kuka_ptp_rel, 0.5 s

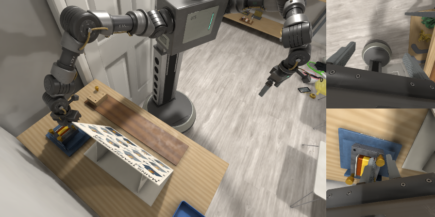R joints 155 62 122 80 -6 35 142, 209 -802 98, 0 0 -100, 66 75 0, 26. L joints 118 -2 -120 63 -75 39 152, 611 70 279, 0 0 -100, 0 -100 0, 110. Torso joints 745. Base. Camera 785 -710 901, -45 36 -82, 54 84 7

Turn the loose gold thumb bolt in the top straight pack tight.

R: PTP_REL {A1 -7.17, A2 -2.08, A3 -2.02, A4 -0.09, A5 11.38, A6 0.06, A7 -26.92}
